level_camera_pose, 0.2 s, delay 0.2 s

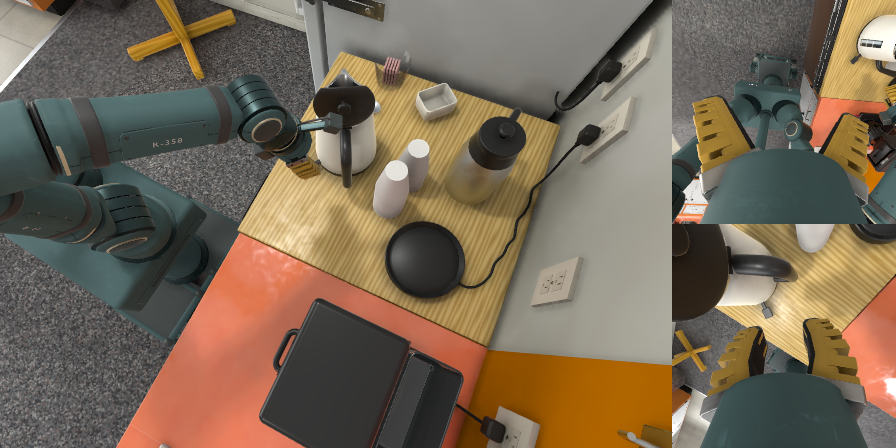R -85 577 329, 22 96 19, 25 13 -96, 42. L -408 310 571, 0 100 0, 88 0 -48, 87. Camera 814, -5 95 31, 100 5 0
R479644332522596519525513404042 L398577393500600500588500452087

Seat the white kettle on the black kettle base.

R481657334535592517502517402040
